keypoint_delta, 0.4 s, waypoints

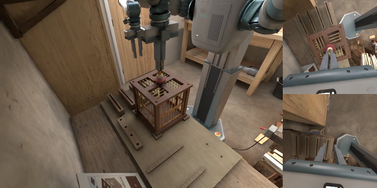R -57 377 836, 0 100 0, 84 0 55, 32. L 52 288 505, 0 100 0, 93 0 37, 5. Base. Camera 623, -6 65 76, 100 9 0

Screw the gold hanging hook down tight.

R500500500500500499500500499 L500501499494500480507500521 B500500500
